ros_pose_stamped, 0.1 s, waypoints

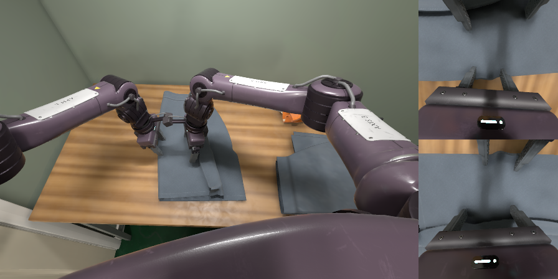R 511 -44 846, 0 21 -98, 100 -1 0, 100. L 548 58 838, -5 -21 -98, -96 27 -1, 55. Base. Head -14 57. Camera 123 -18 1494, 52 -13 -84, -25 -97 0
right_pose: {position: {x: 0.5106, y: -0.0438, z: 0.8463}, orientation: {x: -0.707, y: -0.699, z: -0.076, w: 0.076}}
right_gripper: {position: 0.1004}
left_pose: {position: {x: 0.5478, y: 0.0579, z: 0.8375}, orientation: {x: 0.600, y: -0.793, z: 0.068, w: 0.085}}
left_gripper: {position: 0.0549}
base: {forward: 0.0000, left: 0.0000, turn_left: 0.000}
head: {pan: -0.251, tilt: 1.000}

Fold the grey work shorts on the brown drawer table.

right_pose: {position: {x: 0.5111, y: -0.0419, z: 0.8423}, orientation: {x: -0.707, y: -0.699, z: -0.076, w: 0.076}}
left_pose: {position: {x: 0.5473, y: 0.0580, z: 0.8338}, orientation: {x: 0.600, y: -0.792, z: 0.065, w: 0.088}}
left_gripper: {position: 0.0541}
base: {forward: -0.0001, left: -0.0003, turn_left: 0.000}
head: {pan: -0.258, tilt: 0.988}
